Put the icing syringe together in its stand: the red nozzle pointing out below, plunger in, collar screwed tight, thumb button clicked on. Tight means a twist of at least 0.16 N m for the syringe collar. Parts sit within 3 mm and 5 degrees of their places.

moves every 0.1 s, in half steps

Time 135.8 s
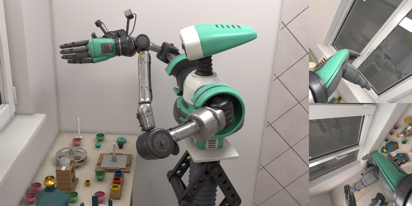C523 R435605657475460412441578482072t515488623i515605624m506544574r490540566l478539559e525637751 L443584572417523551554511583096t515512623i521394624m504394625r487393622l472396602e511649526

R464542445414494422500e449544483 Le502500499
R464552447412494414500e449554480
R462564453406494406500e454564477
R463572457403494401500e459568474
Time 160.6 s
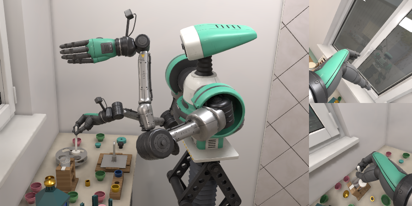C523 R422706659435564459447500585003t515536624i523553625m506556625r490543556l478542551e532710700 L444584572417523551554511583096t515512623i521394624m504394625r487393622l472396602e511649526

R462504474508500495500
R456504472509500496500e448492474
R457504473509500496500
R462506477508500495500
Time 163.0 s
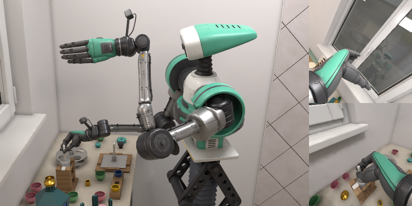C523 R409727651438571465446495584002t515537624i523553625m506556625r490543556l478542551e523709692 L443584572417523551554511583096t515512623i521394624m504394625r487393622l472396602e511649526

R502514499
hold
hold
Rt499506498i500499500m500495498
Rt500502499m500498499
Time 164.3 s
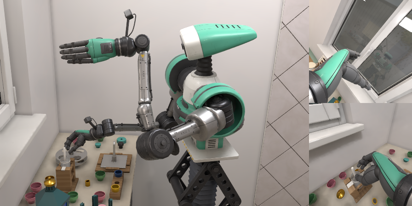C523 R415726656439572466446494584029t515524624i524568625m506569625r490543559l478540552e528710697 L443584572417523551554511583096t515512623i521394624m504394625r487393622l472396602e511649526

R556498595509498487500t500482500i500518500m501518500r500498506l501499506e548484578
R552506607511496484500t500488500i500513500l501500503e548476581
R546512613511496481500t500494500i500507500r500499504l500500503e546468582
R546512613513496480500m500502500l500500502e544464579
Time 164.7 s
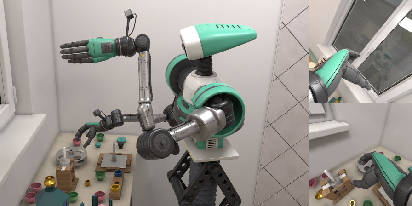C523 R426727677448580470444494582064t515507624i524586625m507586625r490541565l478540557e538706713 L444584572417523551554511583096t515512623i521394624m504394625r487393622l472396602e511649526

R545512611513496480500r500500501e543458574
R547512610513498480500l501499501e545454571
R547512610513498480500e546450563
R547514610514496481500e547448558
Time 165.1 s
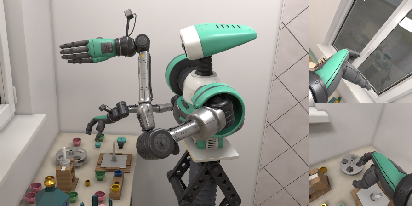C523 R436730699460588476441495580065t515507624i524587625m506587625r490541566l479539559e547696728 L444584572417523551554511583096t515512623i521394624m504394625r487393622l472396602e511649526

R547518610512496482500e547448551
R547522610511496481500
R546528608513498480500
R548534607513498480500
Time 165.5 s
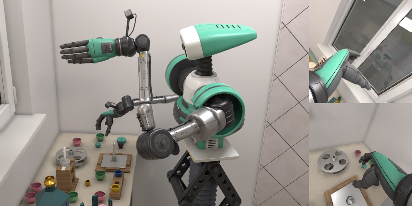C523 R446734721473595483438496578065t515507624i524587625m506587625r490541566l479539559e556687736 L444584572417523551554511583096t515512623i521394624m504394625r487393622l472396602e511649526

R545540604512498482500
R546544601512496482500e526464519
R545550599512496482500e518468517
R544552598512496482500e510472515
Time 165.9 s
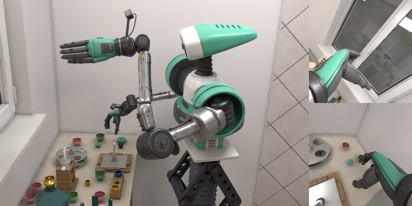C523 R455743741485598490435498576065t515507624i524587625m506587625r490541566l479539559e562680740 L444584572417523551554511583096t515512623i521394624m504394625r487393622l472396602e511649526

R542552594511498484500e505480511
R539550587512498485500e500482512
R534542575510498486500
R528536563507498488500
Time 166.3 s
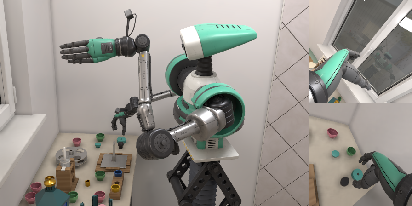C523 R463753759496600497433499575065t515507624i524587625m506587625r490541566l479539559e562676742 L444584572417523551554511583096t515512623i521394624m504394625r487393622l472396602e511650526

R520526546506498491500
R514520534506498494500
R509510518
hold
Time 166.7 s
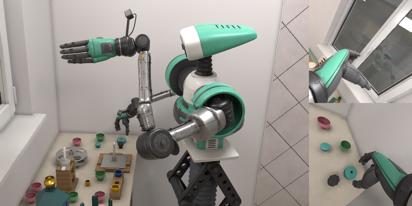C523 R466758767500600500432500574065t515507624i524587625m506587625r490541566l479539559e561675743 L444584572417523551554511583096t515512623i521394624m504394625r487393622l472396602e511649526

hold
hold
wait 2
R495518496498500501500
R490536492497500499500
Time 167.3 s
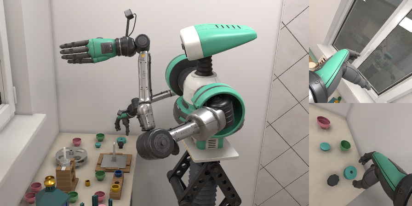C523 R466759767500600500432500574065t515507624i524587625m506587625r490541566l479539559e561675743 L444584572417523551554511583096t515512623i521394624m504394625r487393622l472396602e511649526

R490548492497500499500
R492548495
R498542497498500501500e485518491
R501530497
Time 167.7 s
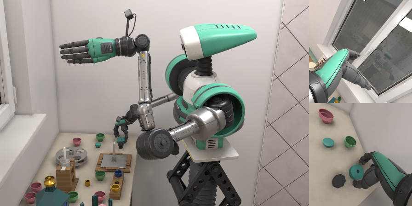C523 R464768766500600498433501574065t515507624i524587625m506587625r490541566l479539559e557680741 L443584572417523551554511583096t515512623i521394624m504394625r487393622l472396602e511649526

R499514498
hold
hold
hold
Rt500506500i500494500m500495500
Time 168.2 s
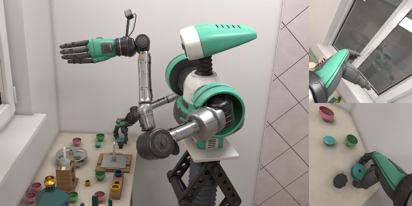C523 R464770766500600498433501574065t515507624i524587625m506586625r490541566l479539559e556681740 L443584572417523551554511583096t515512623i521394624m504394625r487393622l472396602e511649526

hold
Rt500506500i500495500m500495500
Rt500505500i500495500m500495500
Rt500504500i500495500m500495500
Rt500499500i500495500m500499500
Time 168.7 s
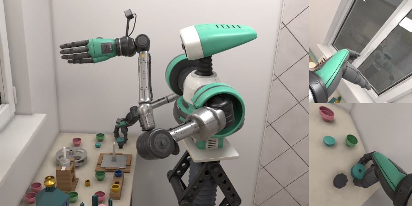C523 R464770766500600498433501574051t515513624i524579625m506579626r490541566l479539559e556681740 L444584572417523551554511583096t515512623i521394624m504394625r487393622l472396602e511649526

Rt500504500i500499500m500499500
Rt501511499i499498500m500497499r500500498l500500498
Rt501517498i499495499m500493498r500500497
Rt501515498l501500497
Rt501515498i499492499m500491498r500500497
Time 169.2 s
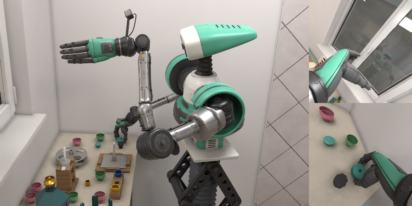C523 R464770766500600498433501574049t515515624i524579625m506579625r491540563l479539557e556681740 L444584572417523551554511583096t515512623i521394624m504394625r487393622l472396602e511649526

Rr499500497l501501497
hold
Rr500500497l500500498
Rl500500498
R500496500r500501497l500500498
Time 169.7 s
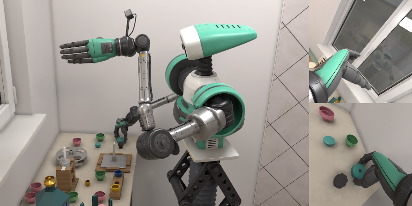C523 R464770766500600498433501574049t515514624i523578625m506579625r490540559l479540553e556681740 L444584572417523551554511583096t515512623i521394624m504394625r487393622l472396602e511649526

R500480500
R499458498
R491436487500496500500t500515498i500493499r500501499l500501499
R480426465500492500500
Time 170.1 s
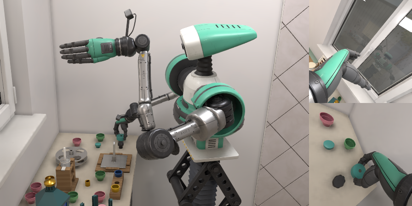C523 R463763764499600498432501573049t515514624i524578625m506579625r490541557l479540552e558678742 L443584572417523551554511583096t515512623i521394624m504394625r487393622l472396602e511649526

R463432438500484500500e492474517
R450444415500480500500r499501499l500501499e475480516
R443454404500476500500
R442456402500476500500
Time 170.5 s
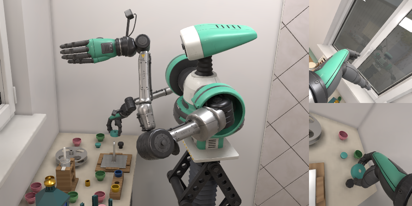C523 R455751749500600498423501564049t515514624i524578625m507579625r490542556l478541551e554674745 L444584572417523551554511583096t515512623i521394624m504394625r487393622l472396602e511649526

R440456403500476500500
R442456402500476500500e442488509
R441456400500474500500e433486507
R442456399500474500500e432490501
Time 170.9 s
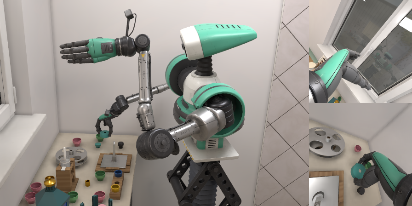C523 R444743729500600499413501550049t515514624i524578625m507579625r490542556l478542551e543672747 L444584572417523551554511583096t515512623i521394624m504394625r487393622l472396602e511649526

R441456400500476500500
R443456401498476501500
R442456399498476501500
R442456399498474501500
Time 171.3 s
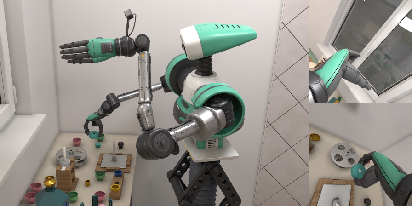C523 R433734710500600500406500535049t515514624i524578625m507579625r490542556l478542551e530675743 L443584572417523551554511583096t515512623i521394624m504394625r487393622l472396602e511649526

R442456399500474500500
R442456399500476500500
R442454399501476502500t502515498r500501500
R442454399499476503500
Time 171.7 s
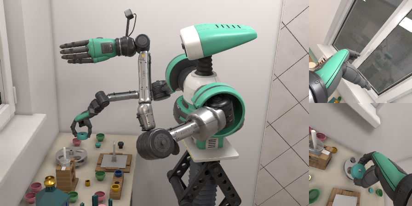C523 R421726690501600500402501518049t515514624i524578625m507579625r490543556l478542551e516683733 L443584572417523551554511584096t515512623i521394624m504394625r487393622l472396602e511649526

R446458404498476501500
R450460411500478500500
R457464423500480500500
R463470436501484502500
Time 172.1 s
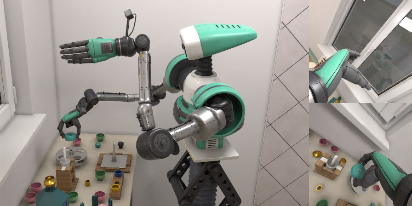C523 R411718672501600500400501503049t516514624i524578625m507579625r490543556l478542551e503685720 L443584572417523551554511584096t515512623i521394624m504394625r487393622l472396602e511649526

R474478452499488503500
R480484465498492501500
R491490482
R496496493
